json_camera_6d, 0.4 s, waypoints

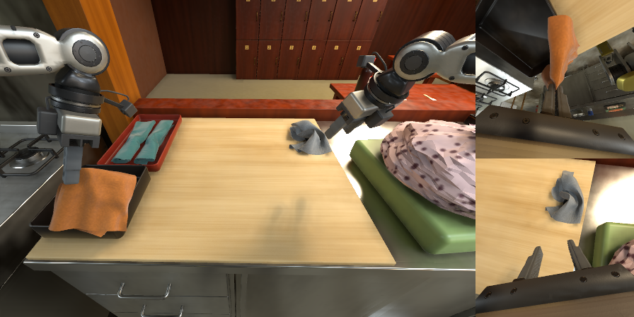R 253 -69 498, -18 43 88, 92 -25 31, 50. L -297 31 358, -28 93 25, 68 38 -62, 3. Base. Head 0 40. Camera 415, 0 -77 -64
{"right": {"position": [0.253, -0.069, 0.498], "rotation": [-0.354, -0.865, 0.355, 0.919, -0.250, 0.306], "gripper": 0.050}, "left": {"position": [-0.297, 0.031, 0.358], "rotation": [0.672, 0.005, 0.741, 0.685, 0.377, -0.624], "gripper": 0.003}, "base": [0.000, 0.000, 0.000], "head": [-0.001, 0.697]}

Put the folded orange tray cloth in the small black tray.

{"right": {"position": [0.253, -0.069, 0.498], "rotation": [-0.354, -0.865, 0.355, 0.919, -0.250, 0.306], "gripper": 0.050}, "left": {"position": [-0.368, 0.051, 0.469], "rotation": [0.900, -0.004, 0.436, 0.418, 0.293, -0.860], "gripper": 0.003}, "base": [0.000, 0.000, 0.000], "head": [0.000, 0.697]}
